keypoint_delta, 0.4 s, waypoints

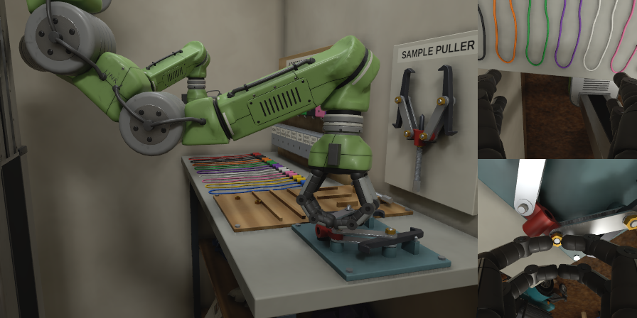R 150 214 543, -6 99 -13, 89 0 -46, 8, tips 18 -12 130, 18 12 131, -18 7 129, -18 -7 128. L -137 140 1200, 0 100 0, 31 0 -95, 126, tips 18 74 147, 18 -74 147, -18 -74 147, -18 74 147. Base. Camera 259, 0 18 98, 100 1 0

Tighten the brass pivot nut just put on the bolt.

R500501500499500522467500511t500503499i500494497m500500499r500500500 L500500500 B500500500
